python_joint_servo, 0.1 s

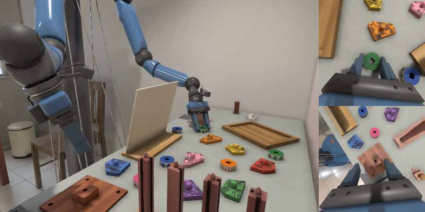R joints 43 24 75 21 -105 78, 483 -479 155, 16 33 -93, 90 -44 0, 70. L joints -2 16 58 30 -51 122, 601 109 21, 40 -40 -82, -71 -70 0, 46. Torso joints 803. Base. Camera 854 -765 346, -47 85 -24, 88 48 0
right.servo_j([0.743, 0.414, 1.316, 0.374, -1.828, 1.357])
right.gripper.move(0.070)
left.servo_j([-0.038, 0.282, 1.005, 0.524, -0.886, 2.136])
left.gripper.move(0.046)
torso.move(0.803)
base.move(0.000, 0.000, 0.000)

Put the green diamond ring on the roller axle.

right.servo_j([0.743, 0.413, 1.317, 0.374, -1.828, 1.357])
left.servo_j([-0.037, 0.266, 1.060, 0.509, -0.919, 2.159])
left.gripper.move(0.036)
